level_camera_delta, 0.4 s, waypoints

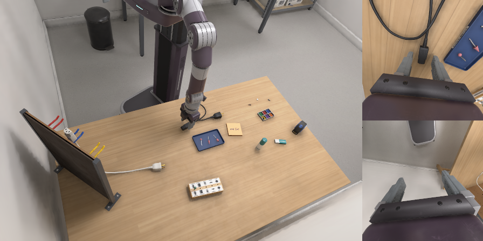R -286 609 1042, 0 100 0, 68 0 -73, 94. L 155 1030 678, -1 100 1, 57 1 -82, 49. Base. Camera 1873, 10 83 55, 99 -12 0

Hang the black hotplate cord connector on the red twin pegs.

R500500500 L499524500500500500500 B500500500
